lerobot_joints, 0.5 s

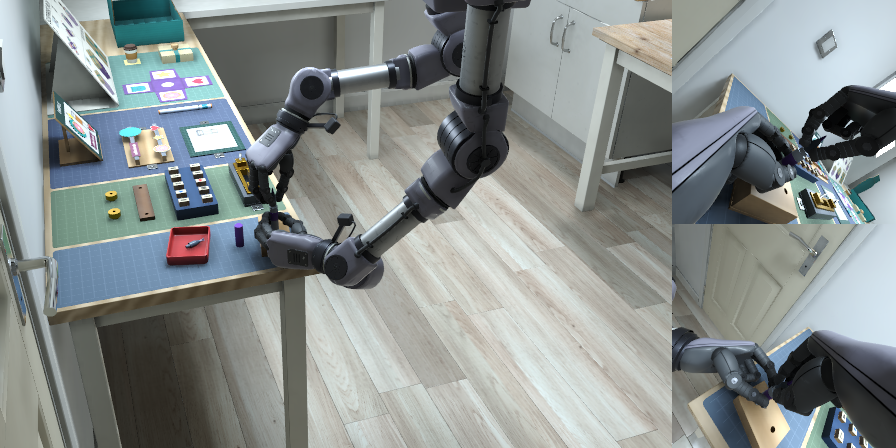R joints -28 -5 113 -163 53 143, 297 -81 120, 0 0 -100, 89 46 0, 4, tips 15 37 124, 21 55 125, 5 56 125, -12 42 56, -28 40 51. L joints -11 -9 56 119 -56 -58, 298 -78 75, 14 -99 0, -99 -14 0, 10, tips 15 -34 124, 21 -59 126, 5 -59 125, -12 -43 55, -28 -40 51. Torso joints 707. Base. Camera 444 1184 854, -18 -83 -53, -98 21 1
{"right_j1.pos": -28.4, "right_j2.pos": -5.0, "right_j3.pos": 112.7, "right_j4.pos": -162.6, "right_j5.pos": 53.2, "right_j6.pos": 142.6, "right_grip.pos": 4, "right_thumb_x.pos": 14.6, "right_thumb_y.pos": 36.7, "right_thumb_z.pos": 123.9, "right_index_x.pos": 21.2, "right_index_y.pos": 55.5, "right_index_z.pos": 125.3, "right_middle_x.pos": 5.0, "right_middle_y.pos": 55.9, "right_middle_z.pos": 125.2, "right_ring_x.pos": -11.7, "right_ring_y.pos": 42.3, "right_ring_z.pos": 56.2, "right_little_x.pos": -27.6, "right_little_y.pos": 39.6, "right_little_z.pos": 50.9, "left_j1.pos": -10.6, "left_j2.pos": -9.0, "left_j3.pos": 55.8, "left_j4.pos": 119.4, "left_j5.pos": -55.8, "left_j6.pos": -57.6, "left_grip.pos": 10, "left_thumb_x.pos": 15.0, "left_thumb_y.pos": -34.2, "left_thumb_z.pos": 124.4, "left_index_x.pos": 21.5, "left_index_y.pos": -58.6, "left_index_z.pos": 125.6, "left_middle_x.pos": 5.0, "left_middle_y.pos": -58.7, "left_middle_z.pos": 124.9, "left_ring_x.pos": -11.8, "left_ring_y.pos": -43.0, "left_ring_z.pos": 55.4, "left_little_x.pos": -27.7, "left_little_y.pos": -39.8, "left_little_z.pos": 50.5, "t1.pos": 706.7, "forward.pos": 0.0, "left.pos": 0.0, "turn_left.pos": 0.0}

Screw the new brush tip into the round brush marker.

{"right_j1.pos": -22.5, "right_j2.pos": 0.6, "right_j3.pos": 107.6, "right_j4.pos": -147.9, "right_j5.pos": 63.7, "right_j6.pos": 120.4, "right_grip.pos": 9, "right_thumb_x.pos": 14.7, "right_thumb_y.pos": 34.0, "right_thumb_z.pos": 124.2, "right_index_x.pos": 21.3, "right_index_y.pos": 57.8, "right_index_z.pos": 125.4, "right_middle_x.pos": 5.0, "right_middle_y.pos": 58.0, "right_middle_z.pos": 125.3, "right_ring_x.pos": -11.7, "right_ring_y.pos": 41.3, "right_ring_z.pos": 56.2, "right_little_x.pos": -27.6, "right_little_y.pos": 38.6, "right_little_z.pos": 50.9, "left_j1.pos": -10.6, "left_j2.pos": -9.0, "left_j3.pos": 55.7, "left_j4.pos": 119.4, "left_j5.pos": -55.8, "left_j6.pos": -57.7, "left_grip.pos": 0, "left_thumb_x.pos": 17.1, "left_thumb_y.pos": -59.7, "left_thumb_z.pos": 114.2, "left_index_x.pos": 20.5, "left_index_y.pos": -43.2, "left_index_z.pos": 119.6, "left_middle_x.pos": 5.0, "left_middle_y.pos": -46.2, "left_middle_z.pos": 118.9, "left_ring_x.pos": -11.6, "left_ring_y.pos": -42.6, "left_ring_z.pos": 55.7, "left_little_x.pos": -27.5, "left_little_y.pos": -39.9, "left_little_z.pos": 50.5, "t1.pos": 706.5, "forward.pos": 0.0, "left.pos": 0.0, "turn_left.pos": 0.0}
